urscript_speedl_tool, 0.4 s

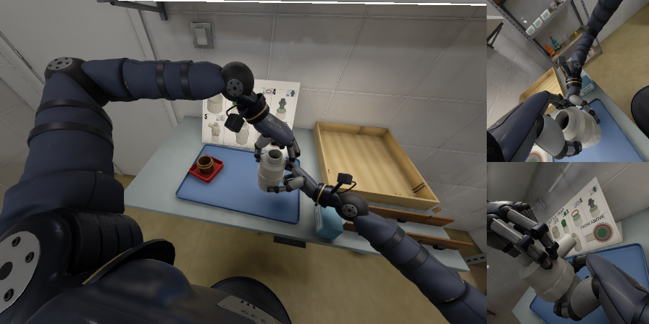R 86 413 309, -97 24 4, 4 0 100, 61, tips 15 8 125, 24 83 125, 6 84 125, -10 42 56, -22 42 50. L 82 329 308, -1 100 1, -98 -2 19, 64, tips 14 -8 124, 24 -86 126, 6 -87 125, -10 -43 56, -22 -42 51. Camera 535, 0 74 68, 100 0 0

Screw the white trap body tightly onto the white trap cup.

speedl(in_tool([0.000, 0.000, 0.000, 0.00, 0.00, 0.00]), a=5) # right
rq_move(133) # right
set_thumb([0.000, 0.000, 0.000]) # right
set_index([0.000, 0.000, 0.000]) # right
set_middle([0.000, 0.000, 0.000]) # right
set_ring([0.000, 0.000, 0.000]) # right
set_little([0.000, 0.000, 0.000]) # right
speedl(in_tool([0.000, 0.002, -0.002, 0.01, 0.02, 1.03]), a=5) # left
rq_move(125) # left
set_thumb([0.000, 0.000, 0.000]) # left
set_index([0.000, 0.000, 0.000]) # left
set_middle([0.000, 0.000, 0.000]) # left
set_ring([0.000, 0.000, 0.000]) # left
set_little([0.000, 0.000, 0.000]) # left
